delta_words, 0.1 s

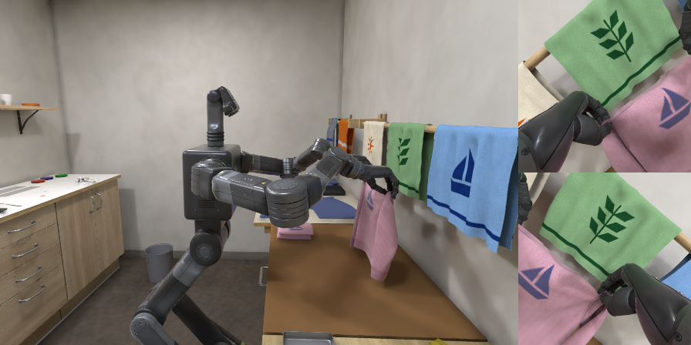R 416 253 986, 49 87 6, 86 -50 10, 0, tips 14 49 120, 22 58 125, 4 58 126, -13 52 122, -28 54 109. L 431 252 1232, 48 87 -12, -85 50 20, 0, tips 16 -44 122, 21 -59 125, 4 -59 124, -13 -55 122, -28 -57 109. Base. Camera 1390, 0 18 98, 100 1 0

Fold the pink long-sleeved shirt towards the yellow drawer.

R right 0t506527483i498478490m501487494r500501500l500501500 L right 0 close 1t500494498i500506498m500501499r500500500l500499500 B500500500
